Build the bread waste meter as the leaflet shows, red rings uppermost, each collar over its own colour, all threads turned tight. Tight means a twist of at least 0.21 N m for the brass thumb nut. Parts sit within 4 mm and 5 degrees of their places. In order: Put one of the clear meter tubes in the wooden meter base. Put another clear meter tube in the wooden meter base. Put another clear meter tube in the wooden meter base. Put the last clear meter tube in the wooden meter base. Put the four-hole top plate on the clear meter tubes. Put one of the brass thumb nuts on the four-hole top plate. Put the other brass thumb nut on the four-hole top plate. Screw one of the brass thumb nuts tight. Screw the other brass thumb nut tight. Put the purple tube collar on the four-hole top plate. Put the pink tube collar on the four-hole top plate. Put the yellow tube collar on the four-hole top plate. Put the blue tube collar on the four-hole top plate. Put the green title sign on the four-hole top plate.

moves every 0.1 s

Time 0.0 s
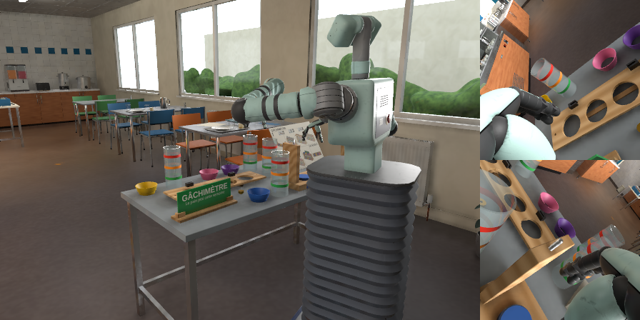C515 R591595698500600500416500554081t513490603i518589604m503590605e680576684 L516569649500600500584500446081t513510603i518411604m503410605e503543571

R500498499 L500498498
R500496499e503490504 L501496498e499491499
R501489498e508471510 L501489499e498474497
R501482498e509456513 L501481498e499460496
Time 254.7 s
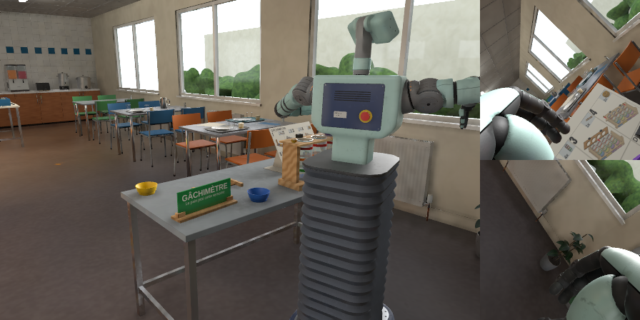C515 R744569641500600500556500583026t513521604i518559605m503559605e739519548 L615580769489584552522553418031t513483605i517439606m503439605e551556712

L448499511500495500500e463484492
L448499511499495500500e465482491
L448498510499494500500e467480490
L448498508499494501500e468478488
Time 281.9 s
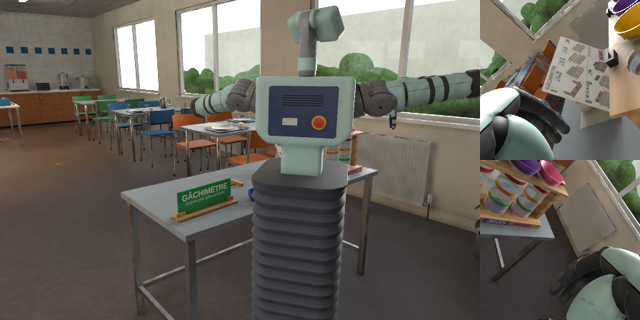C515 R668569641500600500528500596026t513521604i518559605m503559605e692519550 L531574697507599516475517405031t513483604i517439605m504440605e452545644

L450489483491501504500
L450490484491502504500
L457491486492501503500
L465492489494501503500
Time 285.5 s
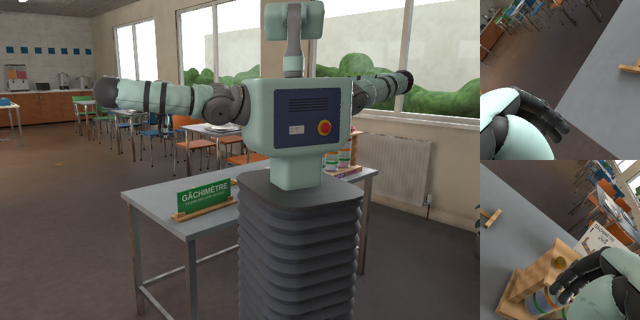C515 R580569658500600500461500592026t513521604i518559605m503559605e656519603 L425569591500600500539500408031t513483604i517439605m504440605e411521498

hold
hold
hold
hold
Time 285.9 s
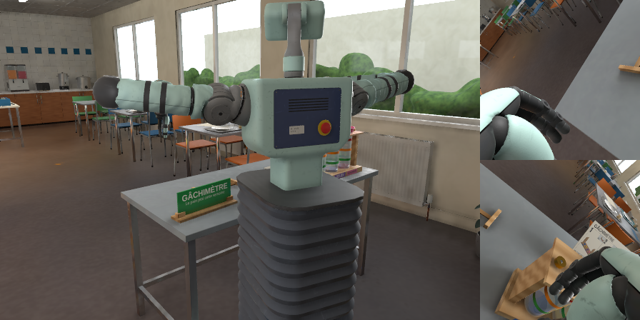C515 R581569658500600500461500592026t513521604i518559605m503559605e656519603 L425569591500600500538500408031t513483604i517439605m504440605e411521498

hold
R490513497503500501500
R479527493505500502500
R474534491507500503500
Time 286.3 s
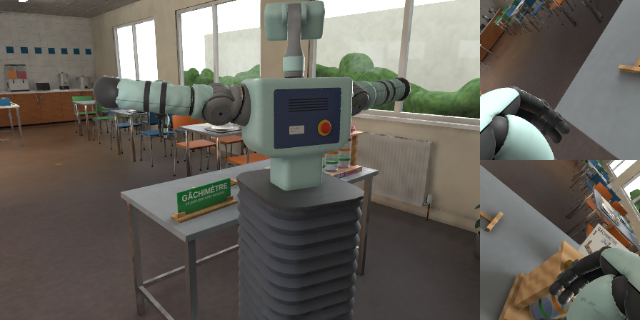C515 R576575657498600503461496592026t513521604i518559605m503559605e655526606 L425569591500600500538500408031t513483604i517439605m504440605e411521498

R471537491508500503500
R470538490508500503500
R470538490508500503500
R470539491508499503500
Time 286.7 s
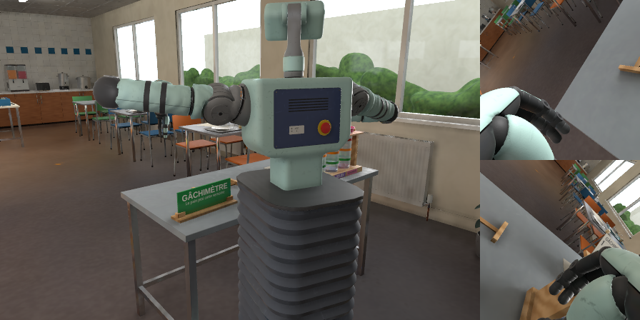C515 R561595653493598516462482591026t513521604i518559605m503559605e648549611 L425569591500600500538500408031t513483604i517439605m504440605e411521498

R470539491508499504500
R470539490508500504500
R470540490508500503500
R471540490508500503500e473541489
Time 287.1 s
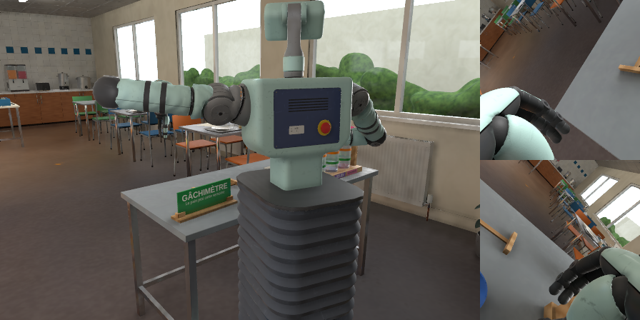C515 R547613649488595527463470588026t513521604i518559605m503559605e637572608 L425569591500600500538500408031t513483604i517439605m504440605e411521498

R471539491508500503500e473535488
R471540491508500503500e472532487
R471540491508499503500
R471540491508499503500
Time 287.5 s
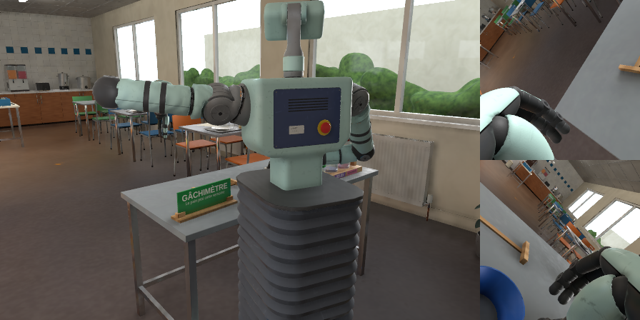C515 R533630646484591538464458583026t513521604i518559605m503559605e624587602 L425569591500600500538500408031t513483604i517439605m504440605e411521498

R473539492507500503500e469523487
R483536494505500502500e476515492
R492530497
R498517499
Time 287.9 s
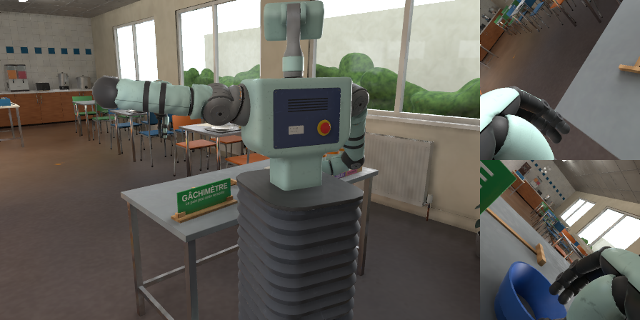C515 R526645644481588544465452581026t513521604i518559605m503559605e614594598 L425569591500600500538500408031t513483604i517439605m504440605e411521498

hold
hold
R502499500
hold
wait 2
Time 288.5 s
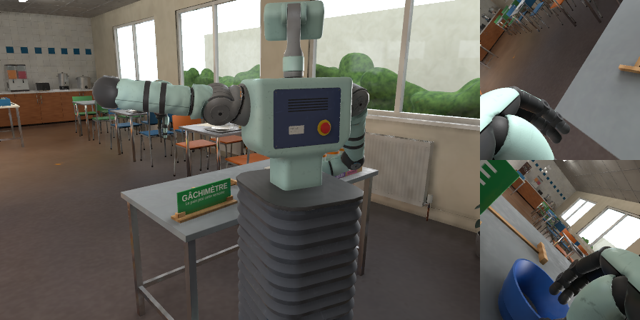C515 R526645644481588544465453581026t513521604i518559605m503559605e613594597 L425569591500600500538500408031t513483604i517439605m504440605e411521498

hold
hold
R501507502501500501500
R500515505
R498517506
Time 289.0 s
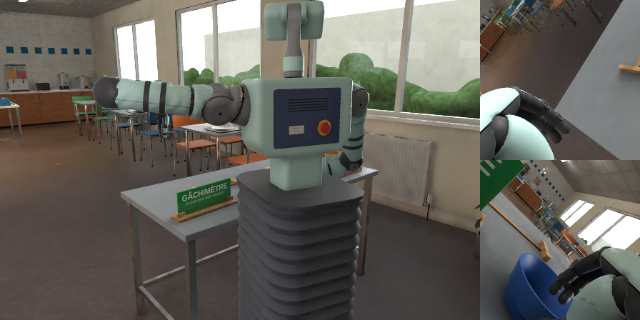C515 R526650645481587544466452580026t513521604i518559605m503559605e612595597 L425569591500600500538500408031t513483604i517439605m504440605e411521498

R499516505
R500509502
hold
hold
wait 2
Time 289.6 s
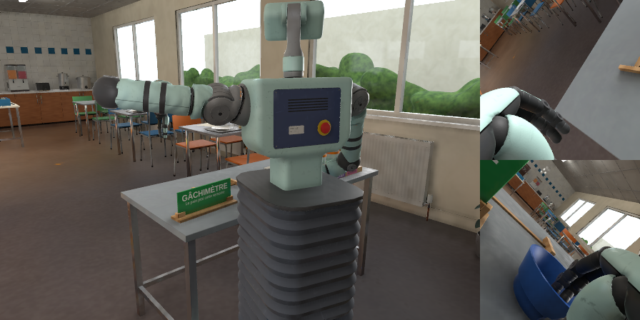C515 R525654646481588544466452580026t513521604i518559605m503559605e609596597 L425569591500600500538500408031t513483604i517439605m504440605e411521498

Rt500504500i500496500m500496500
hold
Rt500504500i500496500m500496500
Rt500503500i500496500m500496500
Rt500503500i500496500m500496500
